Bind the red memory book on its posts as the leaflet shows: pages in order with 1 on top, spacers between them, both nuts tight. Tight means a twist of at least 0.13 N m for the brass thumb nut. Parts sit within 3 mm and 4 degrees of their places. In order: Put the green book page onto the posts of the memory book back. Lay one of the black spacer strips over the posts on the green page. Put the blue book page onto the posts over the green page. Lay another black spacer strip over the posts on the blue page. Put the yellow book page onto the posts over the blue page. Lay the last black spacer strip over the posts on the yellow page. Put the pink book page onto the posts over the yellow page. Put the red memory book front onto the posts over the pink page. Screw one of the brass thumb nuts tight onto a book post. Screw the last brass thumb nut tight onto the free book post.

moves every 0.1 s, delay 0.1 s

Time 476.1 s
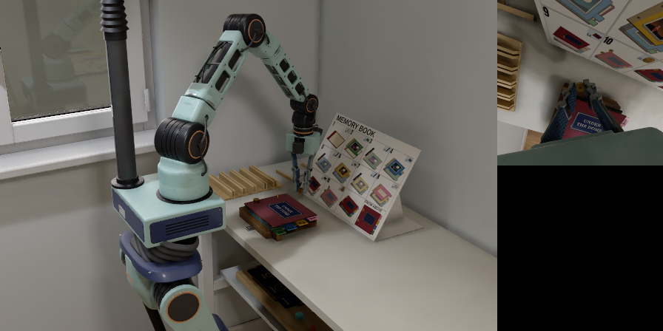C522 R540714750499600501594501465019e496582709

R492491497501459500500
R491492496500459501500
R491492496500458501500
R491492496501459500500e501492488
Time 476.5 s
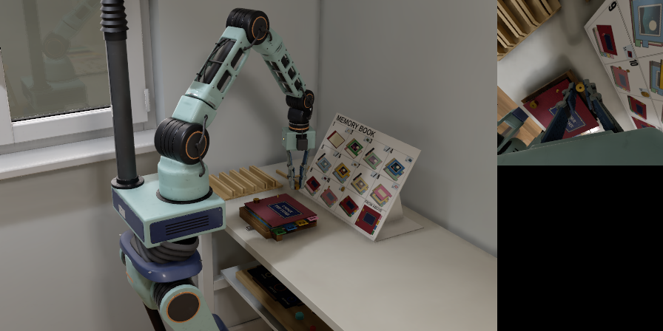C522 R536711749499600501596501528019e498577702

R490493496501458500500
R490493496500458500500
R490493496500458500500
R490493496501458500500
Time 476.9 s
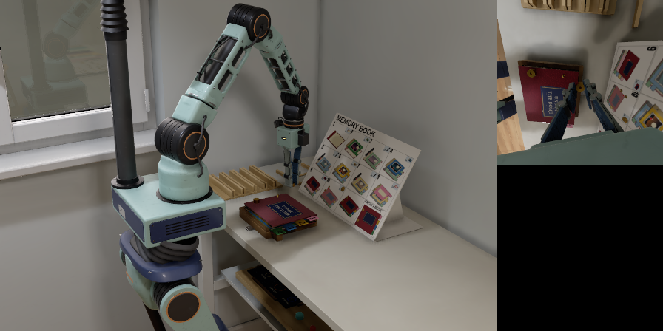C522 R532707747499600501561500580019e499574697

R490494495501459501500
R490494495500459501500
R490494496500458500500
R490493496500458500500
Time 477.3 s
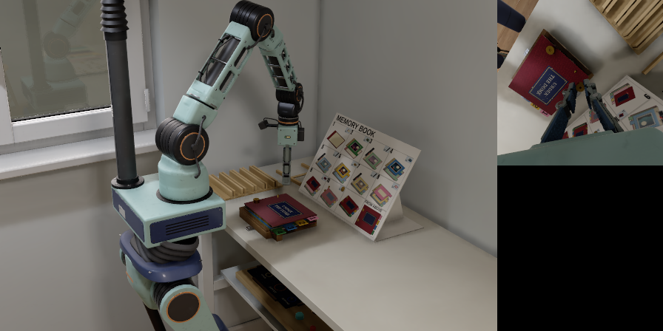C522 R527705745499600500501500600019e500572691

R490494495500459500500
R490494496501459500500
R490494496501460500500
R491496496500465500500
